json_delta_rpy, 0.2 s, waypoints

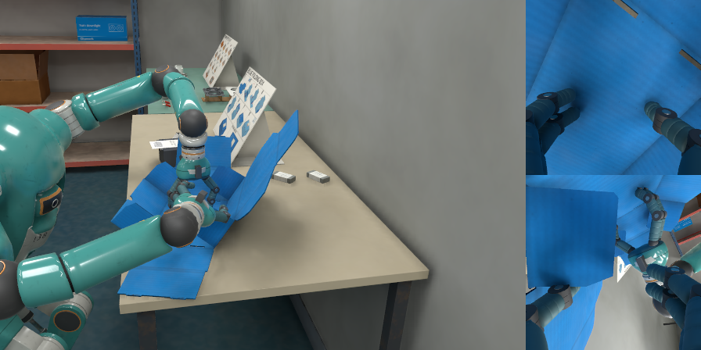R 572 -111 118, 6 97 -22, -90 15 41, 72, tips 0 -45 145, 12 44 146, -12 44 146. L 518 41 19, 0 -1 -100, 87 49 -1, 73, tips 0 43 145, 12 -49 146, -12 -45 146. Base. Camera 725 -1102 591, -2 93 -38, 100 4 3

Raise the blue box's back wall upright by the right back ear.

{"right": {"position": {"x": -31.8, "y": -0.1, "z": -6.6}, "rotation": {"roll": 1.9, "pitch": -1.6, "yaw": 3.5}, "grip": 0.52, "thumb": {"thumb_x": 0.0, "thumb_y": 6.0, "thumb_z": 1.0}, "index": {"index_x": 0.0, "index_y": -0.1, "index_z": 0.1}, "middle": {"middle_x": 0.0, "middle_y": -0.5, "middle_z": 0.6}}, "left": {"position": {"x": 0.2, "y": 2.4, "z": -15.6}, "rotation": {"roll": 0.4, "pitch": 0.3, "yaw": 0.7}, "grip": 0.47, "thumb": {"thumb_x": 0.0, "thumb_y": -7.0, "thumb_z": 0.0}, "index": {"index_x": 0.0, "index_y": 8.7, "index_z": 0.1}, "middle": {"middle_x": 0.0, "middle_y": 6.7, "middle_z": 0.1}}, "base": {"forward": 0.0, "left": 0.1, "turn_left": 0.0}}
